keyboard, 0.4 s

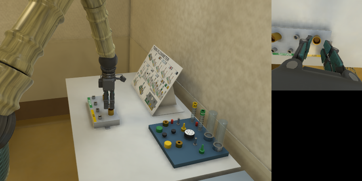R -116 641 1119, 0 100 0, 6 0 -100, 39. Base. Camera 743, 1 45 89, 100 -3 0

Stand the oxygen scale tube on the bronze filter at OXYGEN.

> d77 r16 s18
